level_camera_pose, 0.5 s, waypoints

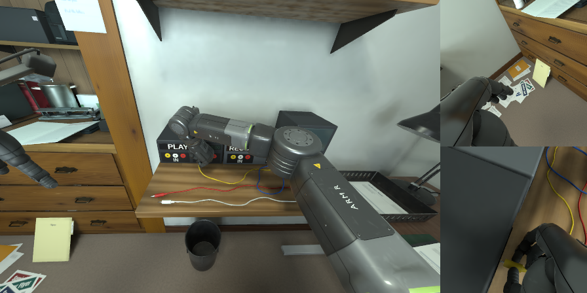R -71 372 496, -36 87 33, 92 38 1, 0, tips 17 36 106, 18 57 108, 7 45 62, -10 44 56, -22 42 51. L -343 201 197, 3 98 17, 98 0 -18, 96, tips 15 12 123, 21 -106 124, 4 -106 125, -13 -107 122, -28 -104 102. Base. Head -20 22. Camera 406, 3 51 86, 100 -6 0
R482593374464587533592538501000t500500500i500500500m500500500r500500500l500500500 L414550299503598517598500482096t500500500i500500500m500500500r500500500l500500500 B500500500 E500500

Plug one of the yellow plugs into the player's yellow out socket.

R482593375464587533593538501000t501503498i501496498m500499500l501500501
